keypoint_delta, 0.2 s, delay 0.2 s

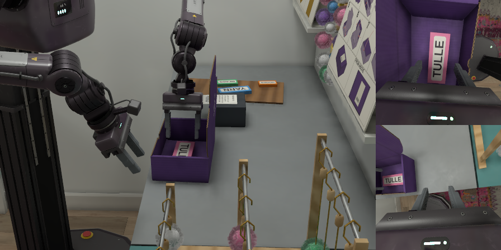R -133 606 1046, 45 87 18, -11 26 -96, 45. L -30 689 1333, -3 97 -26, -99 0 13, 72. Base. Camera 767, -1 44 90, 100 2 0

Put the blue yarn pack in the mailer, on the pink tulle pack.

R500500501 L508454585500505529491501492 B500500500
